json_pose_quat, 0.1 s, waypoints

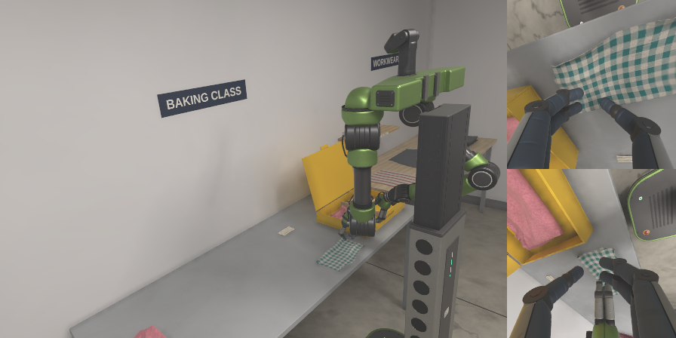R 274 -199 149, 42 20 -89, -87 38 -33, 22, tips 0 -20 145, 12 20 146, -12 19 147. L 328 -56 83, 17 -12 -98, 33 94 -6, 24, tips 0 21 145, 12 -20 147, -12 -20 146. Base. Camera -563 1288 1040, 72 -61 -32, -67 -74 -10
{"right": {"position": [0.274, -0.199, 0.149], "rotation": [0.236, -0.557, 0.795, -0.041], "gripper": 0.022, "thumb": [0.000, -0.020, 0.145], "index": [0.012, 0.020, 0.146], "middle": [-0.012, 0.019, 0.147]}, "left": {"position": [0.328, -0.056, 0.083], "rotation": [0.096, 0.165, 0.980, -0.047], "gripper": 0.024, "thumb": [0.000, 0.021, 0.145], "index": [0.012, -0.020, 0.147], "middle": [-0.012, -0.020, 0.146]}, "base": [0.000, 0.000, 0.000]}

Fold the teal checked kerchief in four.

{"right": {"position": [0.273, -0.198, 0.150], "rotation": [0.236, -0.558, 0.795, -0.041], "index": [0.012, 0.020, 0.147]}, "left": {"position": [0.344, -0.098, 0.072], "rotation": [0.047, 0.052, 0.997, -0.041], "gripper": 0.023}}
